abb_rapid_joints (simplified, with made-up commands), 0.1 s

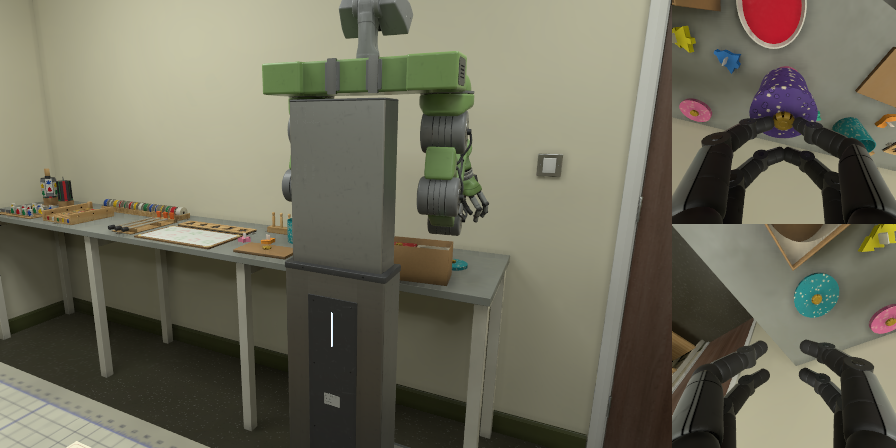R joints -6 -15 62 86 103 152 54, 514 -202 213, 33 -18 -93, 48 88 0, 35, tips 19 -25 146, 18 26 146, -18 25 147, -18 -25 147. L joints 3 -19 65 93 96 165 28, 486 253 233, 34 15 -93, -37 93 1, 19, tips 18 17 146, 18 -18 145, -18 -5 141, -18 5 141. Torso joints 746. Base. Camera -1122 -488 544, 87 44 -22, 45 -89 0
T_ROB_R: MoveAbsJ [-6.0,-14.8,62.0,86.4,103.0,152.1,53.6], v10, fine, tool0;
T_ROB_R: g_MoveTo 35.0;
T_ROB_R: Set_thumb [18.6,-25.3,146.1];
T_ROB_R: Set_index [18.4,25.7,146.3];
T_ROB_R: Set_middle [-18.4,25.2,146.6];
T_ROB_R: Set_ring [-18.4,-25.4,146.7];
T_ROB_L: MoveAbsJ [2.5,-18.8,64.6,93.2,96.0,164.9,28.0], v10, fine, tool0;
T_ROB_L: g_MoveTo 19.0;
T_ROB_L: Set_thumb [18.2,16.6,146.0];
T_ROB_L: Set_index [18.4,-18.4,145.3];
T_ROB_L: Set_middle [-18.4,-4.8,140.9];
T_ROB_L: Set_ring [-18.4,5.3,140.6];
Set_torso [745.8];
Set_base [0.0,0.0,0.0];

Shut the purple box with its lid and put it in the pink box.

T_ROB_R: MoveAbsJ [-5.7,-14.6,61.8,86.3,103.3,152.0,53.6], v30, fine, tool0;
T_ROB_R: g_MoveTo 35.1;
T_ROB_R: Set_thumb [18.7,-25.4,146.1];
T_ROB_R: Set_index [18.4,25.8,146.3];
T_ROB_R: Set_middle [-18.4,25.0,146.5];
T_ROB_R: Set_ring [-18.4,-25.9,146.6];
T_ROB_L: MoveAbsJ [2.2,-18.7,64.6,93.0,95.8,165.0,28.1], v30, fine, tool0;
T_ROB_L: g_MoveTo 4.2;
T_ROB_L: Set_thumb [18.9,-9.2,133.0];
T_ROB_L: Set_index [20.4,18.6,124.3];
T_ROB_L: Set_middle [-18.4,15.5,127.8];
T_ROB_L: Set_ring [-18.4,-14.8,127.7];
Set_base [2.1,3.4,0.0];
